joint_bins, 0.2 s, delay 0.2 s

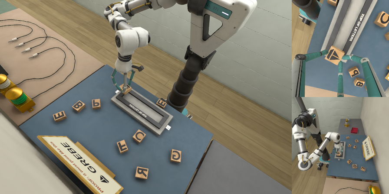R joints 35 52 -53 140 56 -103 71, 410 -191 93, 10 1 -99, 99 1 10, 40, tips 0 -53 199, 10 7 200, -11 7 200. Torso joints 445. Base. Camera 760 207 779, -48 -32 -81, -68 73 11

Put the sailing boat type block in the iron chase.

127 127 127 127 126 129 128 36 128 128 128 128 128 128 128 128 128 128 128 128 128
